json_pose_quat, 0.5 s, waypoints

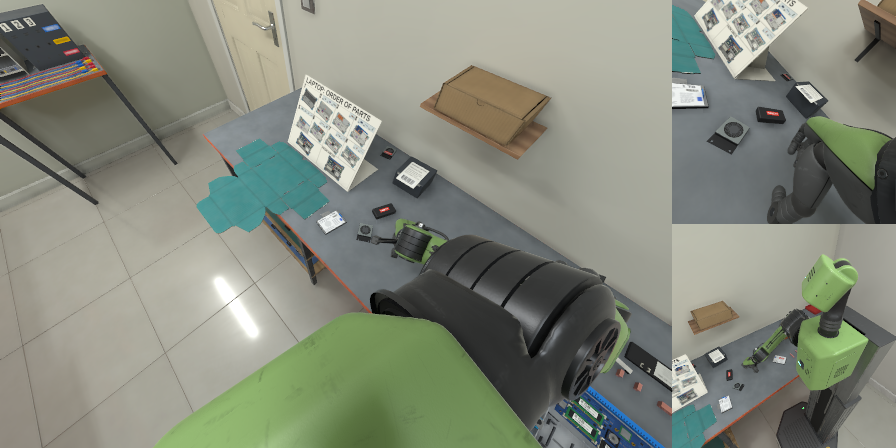R 285 -370 68, -2 2 -100, 64 -77 -3, 32, tips 16 15 109, 16 79 109, 6 44 74, -10 40 66. Base. Camera 110 -37 727, 44 -27 -86, -53 -85 0
{"arm": {"position": [0.285, -0.370, 0.068], "rotation": [0.014, -0.941, -0.338, 0.005], "gripper": 0.032, "thumb": [0.016, 0.015, 0.109], "index": [0.016, 0.079, 0.109], "middle": [0.006, 0.044, 0.074], "ring": [-0.010, 0.040, 0.066]}, "base": [0.000, 0.000, 0.000]}

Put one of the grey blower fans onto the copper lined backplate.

{"arm": {"position": [0.282, -0.371, 0.070], "rotation": [0.014, -0.941, -0.338, 0.004], "thumb": [0.016, 0.014, 0.108], "index": [0.015, 0.079, 0.109]}, "base": [0.080, 0.003, 0.086]}
